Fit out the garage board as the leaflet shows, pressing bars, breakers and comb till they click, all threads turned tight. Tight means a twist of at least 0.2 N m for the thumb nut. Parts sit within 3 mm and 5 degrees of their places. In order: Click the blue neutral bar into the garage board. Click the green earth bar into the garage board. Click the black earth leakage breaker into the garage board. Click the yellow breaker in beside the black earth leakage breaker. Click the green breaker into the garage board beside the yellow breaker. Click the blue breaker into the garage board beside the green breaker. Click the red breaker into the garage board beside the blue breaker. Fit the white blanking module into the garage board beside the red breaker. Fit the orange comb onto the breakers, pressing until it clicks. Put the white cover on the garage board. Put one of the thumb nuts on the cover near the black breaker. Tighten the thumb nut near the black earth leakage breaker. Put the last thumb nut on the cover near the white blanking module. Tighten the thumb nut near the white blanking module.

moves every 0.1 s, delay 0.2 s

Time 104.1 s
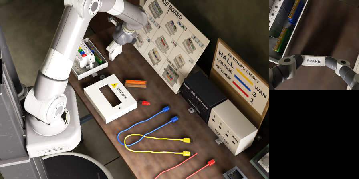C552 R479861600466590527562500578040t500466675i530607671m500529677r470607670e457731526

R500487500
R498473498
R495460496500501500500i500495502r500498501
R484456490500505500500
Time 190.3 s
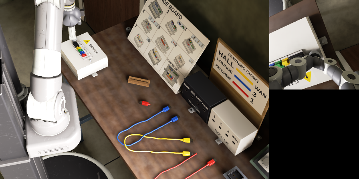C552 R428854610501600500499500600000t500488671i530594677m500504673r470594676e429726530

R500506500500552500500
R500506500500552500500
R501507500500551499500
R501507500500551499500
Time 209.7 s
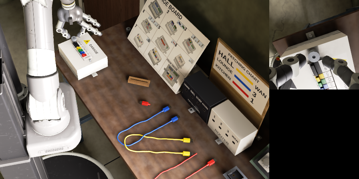C552 R428852610500600500599500517029t500473676i530624657m500525678r470625657e419725530

R500500500500463500500
R500499500500456500500e509499499
R500501499500458500500
R500508499500474500500
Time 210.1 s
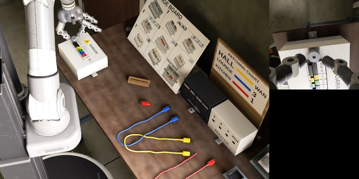C552 R428852610500600500589500545030t500472676i530624657m500525678r470623658e421725530

R501514500500491500500
R500510500
hold
hold
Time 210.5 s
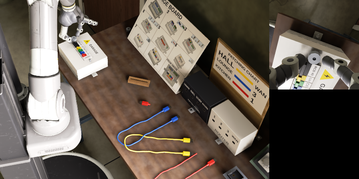C552 R429855610501600500563500578030t500472676i530624657m500525678r470623658e424726531

hold
Rt500504500m500497500
Rt500505500m500496500
hold
Rt500505500m500496500
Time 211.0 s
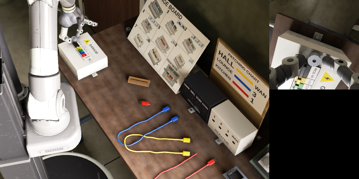C552 R428856610501600500563500577030t500472676i530624657m500525678r470623658e424726532

R500500500t500505500m500496500
Rt500499500m500500501
Rt500510496i500497503m500484494r500499500
Rt500521491i500494505m500467484r500496503
R500500500500502500500t500530485i500493506m500456474r500493506
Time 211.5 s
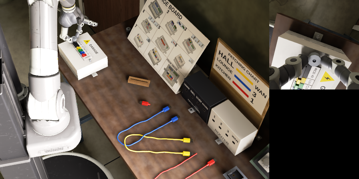C552 R428856610501600500563500577021t500477676i530624657m500522678r470623658e424726532

R500499500500510500500i500492506m500458476r500493506
R500499500500518500500t500529486i500492506m500457476r500494504
R500499500500522500500i500492506r500495504
R500499500500523500500i500492505r500495503
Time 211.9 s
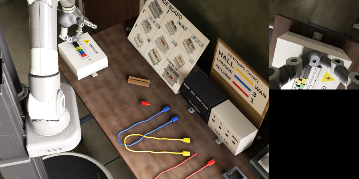C552 R428856610501600500566500575017t500479675i530619662m500519677r470615665e423726532

R500499500500523500500i500492505r500494504
R500499500500521500500i500492505r500495503
R500499500500513500500i500492505r500495503
R500499500500505500500i500492505
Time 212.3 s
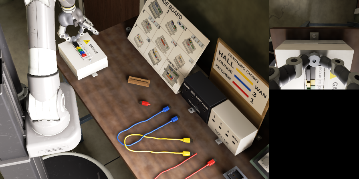C552 R428856610501600500589500546017t500479675i530608669m500519677r470608670e421726532

Ri500492504r500497502
hold
hold
Ri500497501
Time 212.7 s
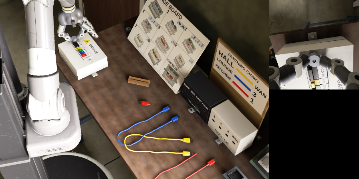C552 R428856610501600500593499536017t500479675i530599675m500519677r470603673e420726532

Rr500501499
R500498500
hold
Rm500457475r500498501
hold
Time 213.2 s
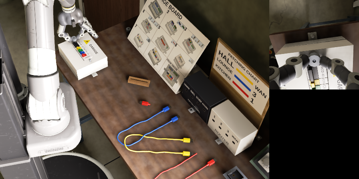C552 R428856610501600500593499536017t500479675i530594676m500519677r470603673e420726532

hold
Rt500515494m500476490r500499500
Rt500499500m500499500r500502499
Rt500498500m500501500
Rt500498500m500502500r500502499
Rt500498500m500503500
hold
Rt500498499
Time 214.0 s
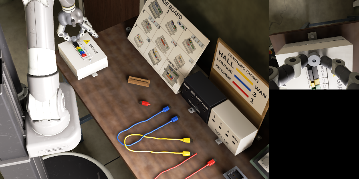C552 R428856610501600500593499536022t500476675i530594676m500522678r470603673e420726532

Ri500502499r500502499
Rt500498500i500515492m500501500r500511493
Ri500517491r500515490
Ri500517490m500501500r500517488
Rt500499501i500516489m500501500r500512491
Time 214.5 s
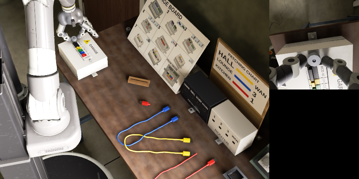C552 R428856610501600500594499535027t500474675i530601673m500524678r470608670e420726532

Ri500514490r500508493
Ri500511492
Ri500506495r500503497
R500494500r500505496
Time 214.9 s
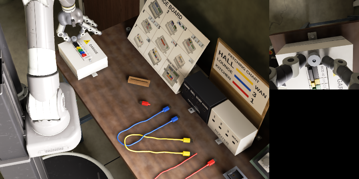C552 R428856610501600500594499535029t500473676i530621660m500525678r470622660e420726532

R500484500
R500482499i500503497r500504497
R500491499i500503497r500501499
hold
